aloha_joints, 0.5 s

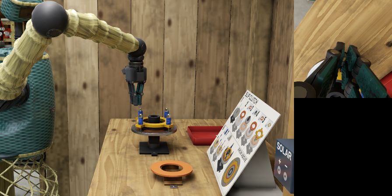R joints 135 34 59 116 -58 -74 -58, 614 -75 185, 0 -1 -100, 82 57 0, 8. Torso joints 498. Base. Camera 881 -1688 512, -13 97 -19, 99 14 1
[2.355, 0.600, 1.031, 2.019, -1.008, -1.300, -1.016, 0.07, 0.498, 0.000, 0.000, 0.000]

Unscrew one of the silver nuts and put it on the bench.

[2.442, 0.421, 0.861, 2.086, -0.930, -1.047, 0.002, 0.00, 0.498, 0.000, 0.000, 0.000]
